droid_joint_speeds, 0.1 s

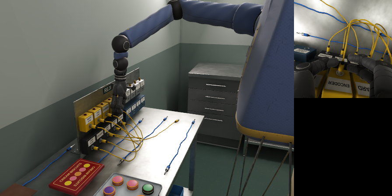R joints 100 30 -116 103 -66 0 61, 774 -133 165, 7 1 -100, -17 99 0, 22, tips 0 -23 159, 15 21 160, -15 21 160. Torso joints 858. Base. Camera 150 938 689, 37 -86 -35, -92 -39 -2

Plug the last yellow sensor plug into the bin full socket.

[0.13, 0.10, 0.08, 0.31, -0.13, 0.02, 0.19, 0.84, 0.000, 0.000, 0.000, 0.000, 0.000, 0.000, 0.000, 0.000, 0.000, -0.001, 0.000, 0.000, 0.00]
